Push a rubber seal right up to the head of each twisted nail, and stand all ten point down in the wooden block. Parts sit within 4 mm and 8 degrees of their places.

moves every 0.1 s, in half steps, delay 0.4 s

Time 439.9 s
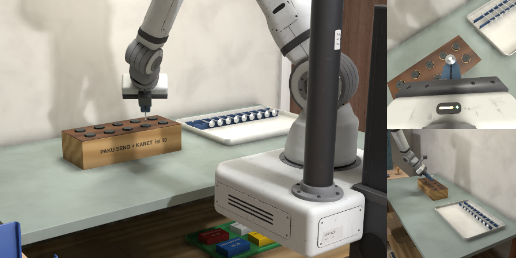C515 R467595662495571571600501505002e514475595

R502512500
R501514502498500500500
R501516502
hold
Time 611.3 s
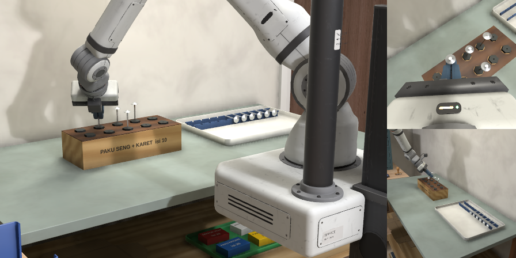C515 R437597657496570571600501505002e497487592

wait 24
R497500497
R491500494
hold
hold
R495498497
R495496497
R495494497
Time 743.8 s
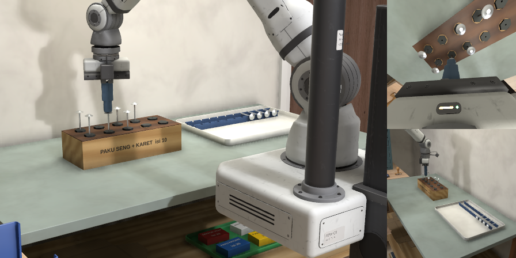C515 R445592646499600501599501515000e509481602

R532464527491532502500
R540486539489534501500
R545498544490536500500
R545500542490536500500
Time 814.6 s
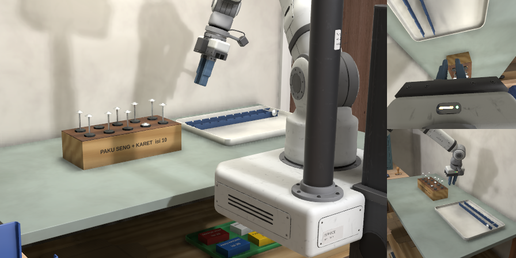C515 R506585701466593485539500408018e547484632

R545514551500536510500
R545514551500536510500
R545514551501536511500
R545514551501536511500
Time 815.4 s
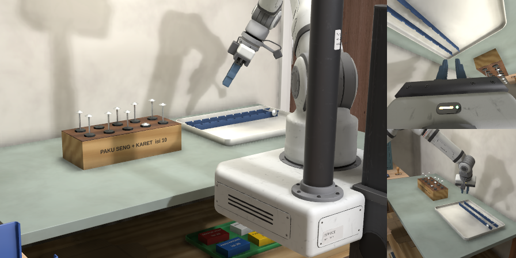C515 R525590723449586507487500401018e560490641

R547514551504536509500
R549512551506536510500
R549514551508536508500
R548514553509536506500
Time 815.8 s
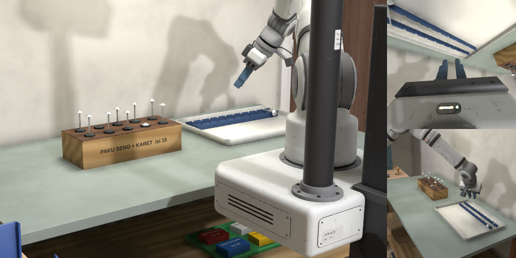C515 R535593735447582522462500408018e565494644

R549514551507536506500
R549518551506536508500
R547524549508534508500
R541540541507526506500
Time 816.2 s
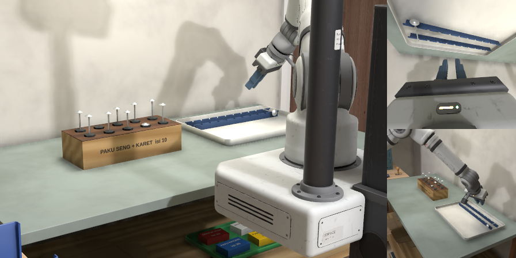C515 R546596746450577540438501421018e570498647

R531552533505518503500
R517552521
R508540508
R504522501
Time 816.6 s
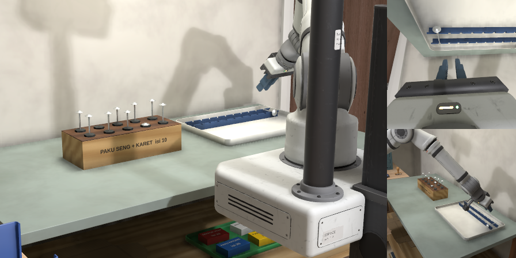C515 R556601757458572555420500439018e573504651

hold
hold
hold
R498518500500502500500
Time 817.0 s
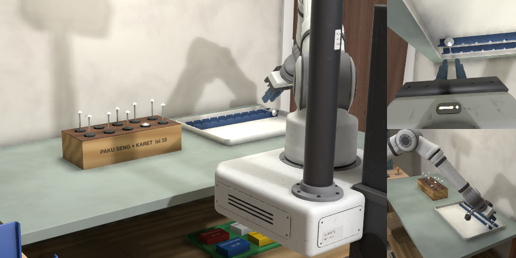C515 R560611761460571559417500444018e574511654

R498536500
R498538500
R500524500
R500514498
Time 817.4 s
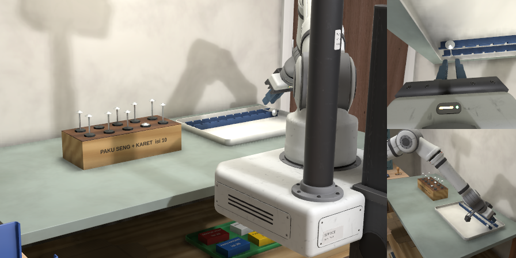C515 R560612761461571559417500444018e574512655

R500508500
hold
hold
R500498498500500500482
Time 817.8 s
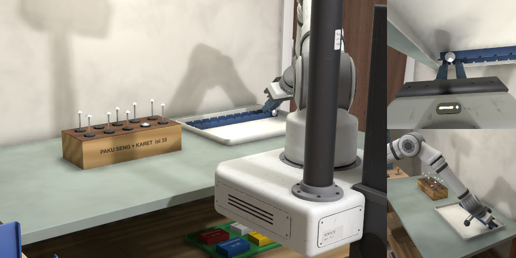C515 R560619760461571559417500445018e574515657

hold
R500500500
hold
hold
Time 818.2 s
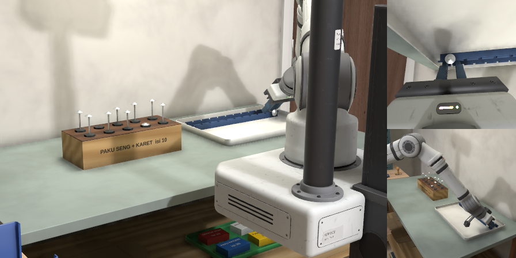C515 R560619760461571559417500445015e574516657

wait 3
R500486500
R500468500498498500500
R499446498493486494500
R497432495490474489500
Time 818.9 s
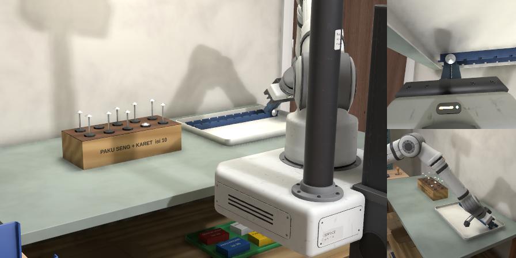C515 R560619760461571559417500445002e574516657

R500426494487470486500
R500424494487468486500
R498424491487466486500
R497424489487466486500
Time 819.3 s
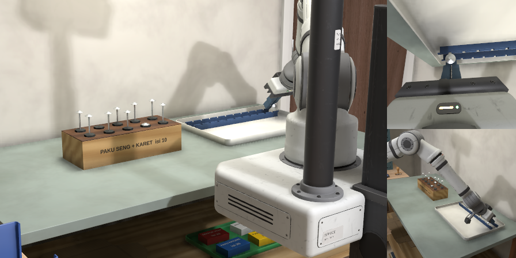C515 R559611760459573554421501439002e574511654

R488428481487468484500
R476434473487468484500
R460446461490468483500
R450462452492468482500
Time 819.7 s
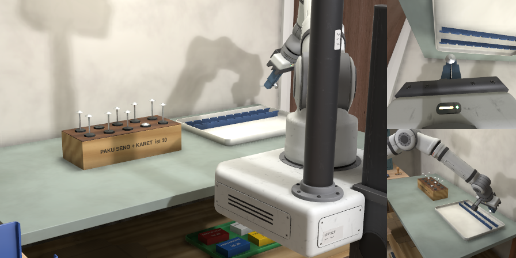C515 R559594759456582536438501422002e574508653

R445480447494468482500
R444492445494466482500
R442500444494466482500
R442500444494468482500
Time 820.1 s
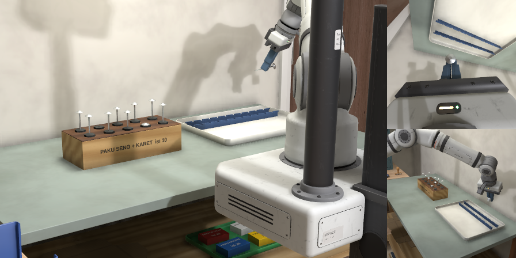C515 R553581752460590520458501409002e568503650

R442500444496468483500
R443502447497468481500
R443500447499468481500
R443500447501468482500
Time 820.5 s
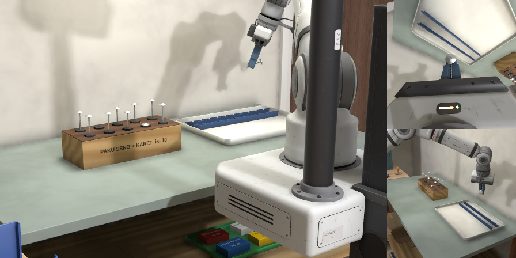C515 R540580740470595507482502402002e559497646

R445500447502468482500
R445500449502468482500
R443500449502468482500
R443500449502468482500
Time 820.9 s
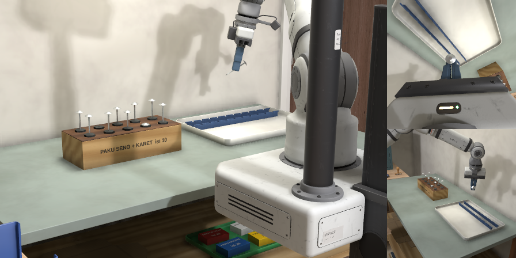C515 R528580728483599500506501400002e550491640

R445500449506468483500
R444498453508468484500
R442498450510468484500
R442498452510468484500
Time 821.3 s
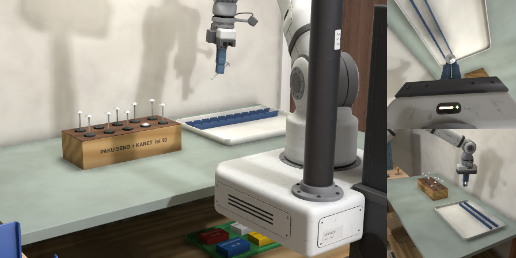C515 R515580717497600500530501405002e541487634

R442500452510468484500
R442498452510466484500
R442500452510466486500
R442498452512468486500
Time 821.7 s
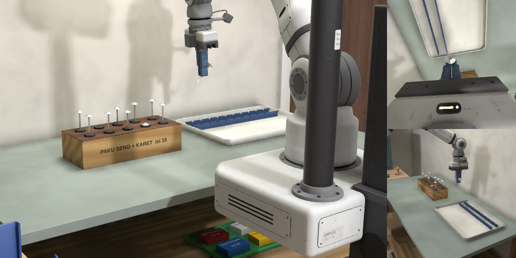C515 R503580706509599507553501415002e533482625

R439498454513468489500
R439498454515468489500
R439498454517468492500
R439498454517468492500
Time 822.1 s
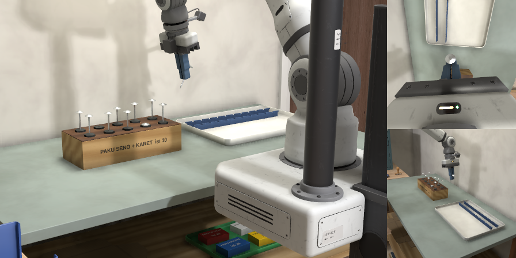C515 R490580696517597518572500431002e526479617

R437498453517468492500
R437498455517468492500
R437498453517468492500
R436496453518468494500
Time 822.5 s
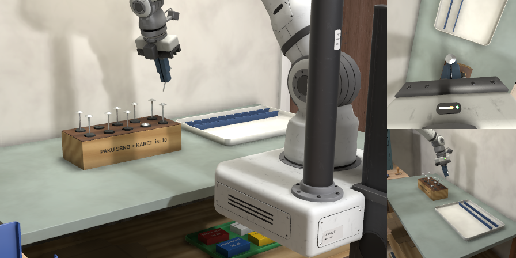C515 R477580686518592534587501450002e521477608

R435496455519468499500
R435498455518468501500
R436498453518466501500
R434498452519466499500
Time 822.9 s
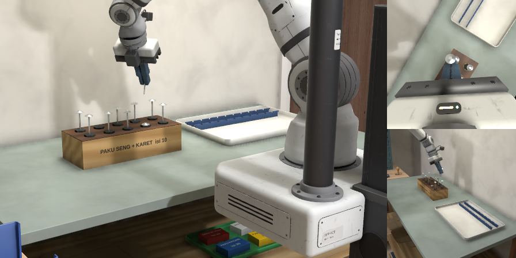C515 R463580676514586549596500473002e516476600

R434500452519468499500
R437510455516470500500
R456542468510480500500
R479570484504492499500
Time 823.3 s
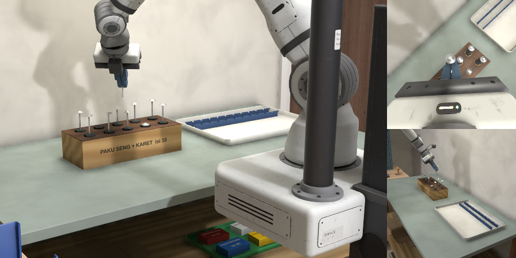C515 R449579666500578563600502497002e512476593

R493570496
R498548500
R502522499
R502506499
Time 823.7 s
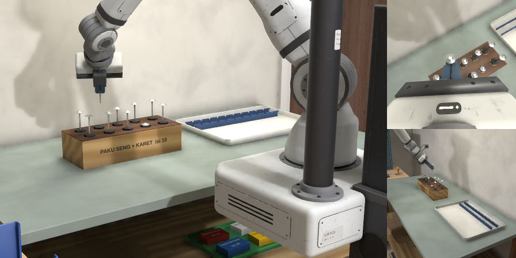C515 R438585658489571570599500515002e504480591

hold
hold
R500502500
R499506498502500500500
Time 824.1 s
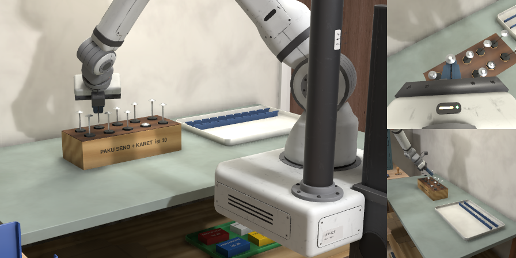C515 R437594658489571570599500515002e501483592

R499510498
R500514498
R502514500
R502512500498500501500
R500512500
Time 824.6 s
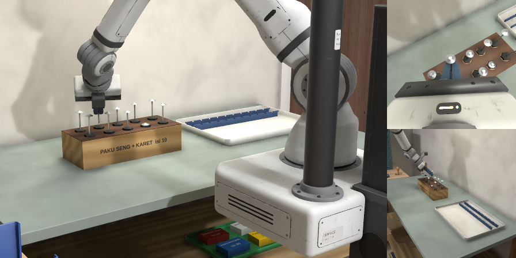C515 R437595657489570570599500515002e500484592

R500514502498500500500
R500516502
hold
hold
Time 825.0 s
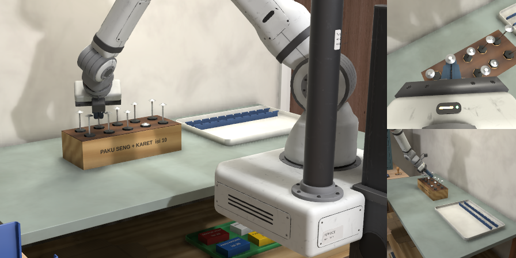C515 R437597657489571570599501515002e499485593

R500508502
R500500500500500500513
hold
hold
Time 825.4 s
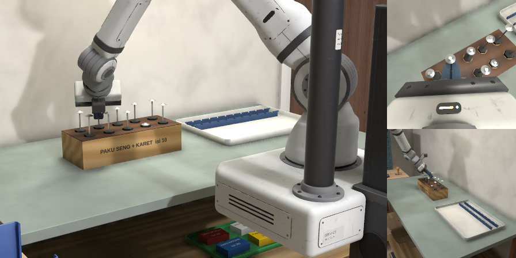C515 R437597657489570570599501515002e499485593

hold
R500496498
R502488490
R503478480500500500485
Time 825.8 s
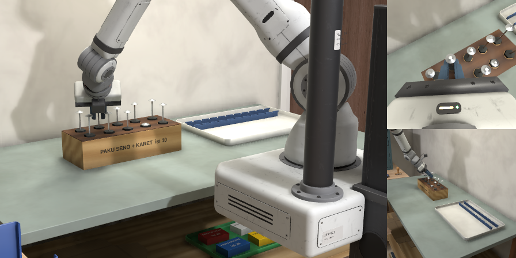C515 R437598657489570570599501515015e499485593

R505468470498500500500
R506464468494500499500
R506466477483500496500
R503474486470500495500
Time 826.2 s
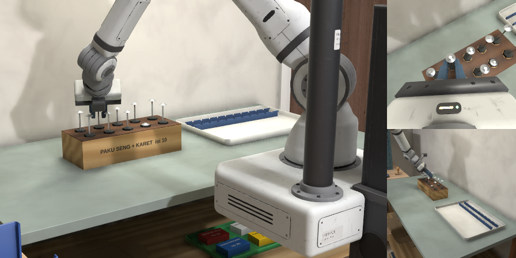C515 R437595655489570570599501515015e501483591

R501478494466500496500
R500480498465500493500
R499484504465500493500
R497488512464500495500
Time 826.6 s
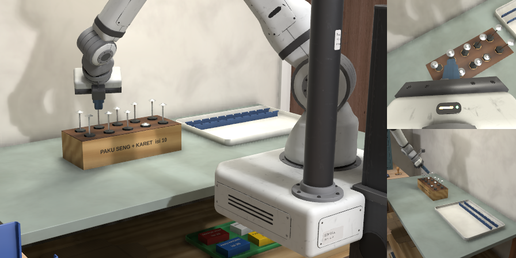C515 R438588650490579561599500515000e507478589

R498496518465500493500
R498502518465500493500
R496506517464500495500
R496504517464500495500
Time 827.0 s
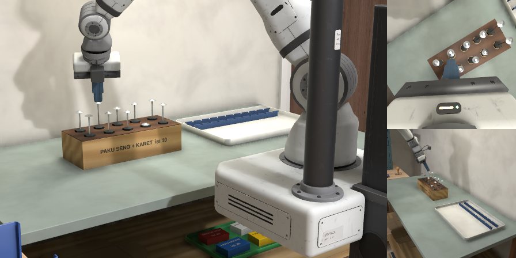C515 R438585651494592539599500515000e510477593

R498504516466500496500
R499504514472500495500
R500502508484500498500
hold
